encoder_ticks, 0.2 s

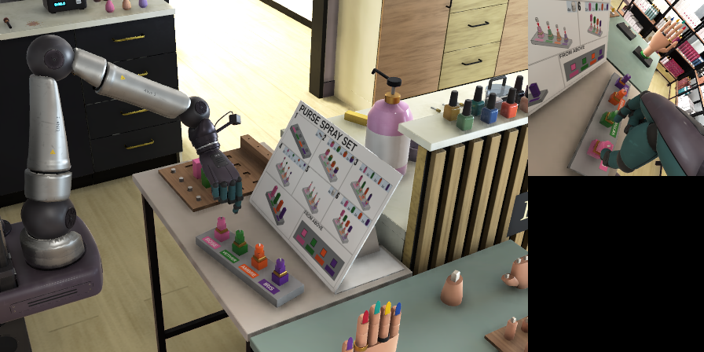R joints -50 19 -53 108 -26 55 93, 473 -69 126, 0 0 -100, 19 -98 0, 29, tips 15 17 125, 15 77 126, 7 43 74, -10 40 66, -22 39 60. Torso joints 558. Base. Camera -84 -1344 1033, 39 76 -51, 89 -45 1
1474,2269,1446,3279,1755,2676,3111,29,15,17,125,15,77,126,7,43,74,-10,40,66,-22,39,60,558,0,0,2048

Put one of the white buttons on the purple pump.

1438,2137,1478,3387,1626,2489,2923,18,15,25,125,15,72,126,7,43,74,-10,40,67,-21,39,60,558,0,0,2048
